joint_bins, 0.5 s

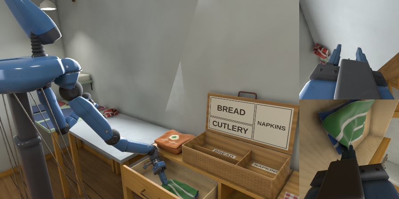R joints 13 24 38 -51 -76 12, 458 -477 686, -25 -72 -65, 0 -67 74, 3. L joints 18 7 120 -1 -102 -108, 508 357 931, 39 15 -91, -92 3 -39, 49. Torso joints 665. Base. Camera -356 -1269 1547, 66 71 -27, 72 -69 -7

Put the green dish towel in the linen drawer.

126 137 104 124 136 143 15 128 128 128 128 128 128 133 128 128 128 128
